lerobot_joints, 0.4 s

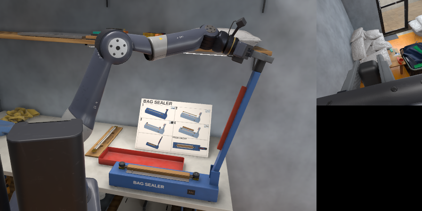R joints 82 32 47 -53 44 -125, 26 -691 595, -45 -85 -27, -89 46 0, 32. Torso joints 542. Base. Camera -655 -76 685, 90 -30 -32, -30 -95 5
{"j1.pos": 82.4, "j2.pos": 32.2, "j3.pos": 46.9, "j4.pos": -53.3, "j5.pos": 43.8, "j6.pos": -125.2, "grip.pos": 29, "t1.pos": 541.8, "forward.pos": 0.0, "left.pos": 0.0, "turn_left.pos": 0.0}

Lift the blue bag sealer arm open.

{"j1.pos": 83.1, "j2.pos": 34.2, "j3.pos": 44.9, "j4.pos": -52.9, "j5.pos": 42.6, "j6.pos": -125.7, "grip.pos": 25, "t1.pos": 541.8, "forward.pos": 0.2, "left.pos": 0.0, "turn_left.pos": 0.0}
